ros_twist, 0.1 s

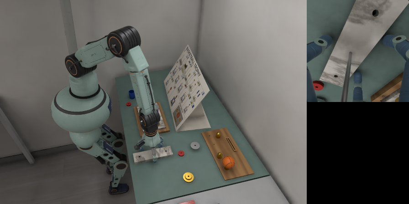R 251 -354 17, 0 0 -100, 1 100 0, 96, tips 0 -56 146, 48 28 147, -48 28 147. Base. Camera 134 -1077 1010, 14 73 -66, 97 -23 -4

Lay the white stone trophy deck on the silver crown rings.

twist: {linear: {x: 0.000, y: 0.000, z: 0.000}, angular: {x: 0.00, y: 0.00, z: 0.00}}
gripper: {position: 0.089}
thumb: {thumb_x: 0.000, thumb_y: 0.070, thumb_z: -0.003}
index: {index_x: -0.057, index_y: -0.038, index_z: 0.003}
middle: {middle_x: 0.048, middle_y: -0.028, middle_z: 0.002}
cmd_vel: {linear: {x: 0.000, y: 0.000}, angular: {z: 0.00}}
